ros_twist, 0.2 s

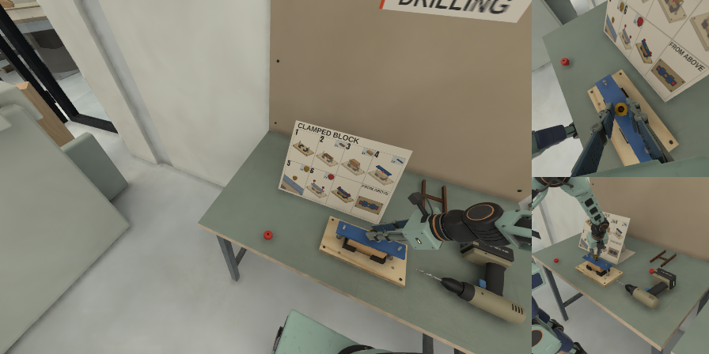R 440 0 134, 17 51 -84, 95 -33 0, 27. Base. Head 26 49. Camera -9 169 772, 59 29 -75, 43 -90 0

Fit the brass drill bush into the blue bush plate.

twist: {linear: {x: 0.001, y: 0.000, z: -0.006}, angular: {x: 0.00, y: 0.00, z: 0.00}}
gripper: {position: 0.016}
cmd_vel: {linear: {x: 0.000, y: 0.000}, angular: {z: 0.00}}
head: {pan: 0.00, tilt: 0.00}
